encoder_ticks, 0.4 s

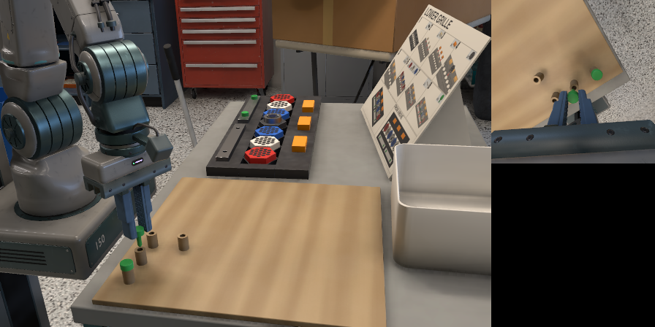R joints 24 4 -15 132 2 43 -10, 321 -207 900, 0 0 -100, -50 -86 0, 16. Torso joints 426. Camera 624 -800 1276, -21 89 -41, 98 21 -5
2325,2099,1881,3555,2068,2541,1935,16,426

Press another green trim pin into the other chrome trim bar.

2248,2009,1951,3589,2042,2595,2100,0,426
